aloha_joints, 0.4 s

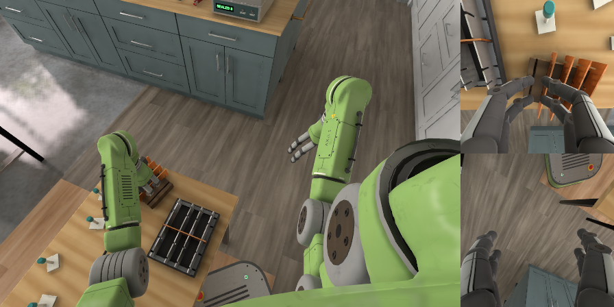R joints 36 -28 82 61 115 154 0, 384 -414 973, 0 0 -100, 19 98 0, 126, tips 18 -74 147, 18 74 147, -18 74 147, -18 -74 147. L joints -6 1 31 73 130 134 1, 505 152 850, -1 0 -100, 70 71 -1, 10, tips 19 13 146, 18 -13 147, -18 -13 146, -18 13 146. Torso joints 760. Base. Camera 99 -23 1593, 51 -17 -85, -32 -95 0
[-0.104, 0.021, 0.550, 1.268, 2.275, 2.346, 0.025, 0.08, 0.019, 0.013, 0.146, 0.018, -0.013, 0.147, -0.018, -0.013, 0.146, -0.018, 0.013, 0.146, 0.623, -0.480, 1.429, 1.059, 2.008, 2.687, 0.005, 1.00, 0.018, -0.074, 0.147, 0.018, 0.074, 0.147, -0.018, 0.074, 0.147, -0.018, -0.074, 0.147, 0.760, 0.000, 0.000, 0.000]

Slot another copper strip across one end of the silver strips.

[-0.078, 0.094, 0.505, 1.191, 2.339, 2.245, -0.122, 0.08, 0.019, 0.013, 0.147, 0.018, -0.013, 0.147, -0.018, -0.013, 0.147, -0.018, 0.013, 0.147, 0.623, -0.481, 1.430, 1.058, 2.008, 2.687, 0.004, 1.00, 0.018, -0.074, 0.147, 0.018, 0.074, 0.147, -0.018, 0.074, 0.147, -0.018, -0.074, 0.147, 0.760, 0.000, 0.000, -0.001]
